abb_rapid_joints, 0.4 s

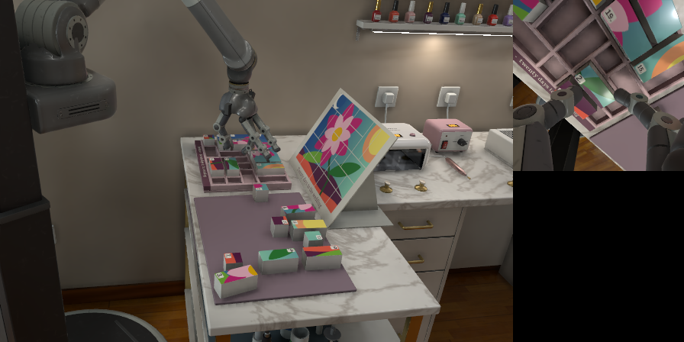R joints -28 59 -41 107 50 46 11, 579 -42 105, 1 1 -100, 28 -96 0, 43, tips 0 -34 176, 30 125 157, 0 32 178, -30 125 157. Torso joints 869. Base. Camera -403 -1050 717, 66 61 -44, 70 -71 6
MoveAbsJ [-27.8,58.6,-40.9,106.5,49.5,46.5,10.9], vmax, fine, tool0;
g_MoveTo 42.6;
Set_thumb [0.0,-33.9,176.1];
Set_index [30.3,124.6,156.8];
Set_middle [0.0,31.9,178.0];
Set_ring [-30.3,125.0,156.8];
Set_torso [869.2];
Set_base [0.0,0.0,0.0];

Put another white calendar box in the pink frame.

MoveAbsJ [-9.7,54.0,-33.7,109.2,43.5,39.1,-24.2], vmax, fine, tool0;
g_MoveTo 42.9;
Set_thumb [0.0,-34.0,176.0];
Set_index [30.3,123.9,157.3];
Set_middle [0.0,31.6,177.9];
Set_ring [-30.3,124.9,156.9];
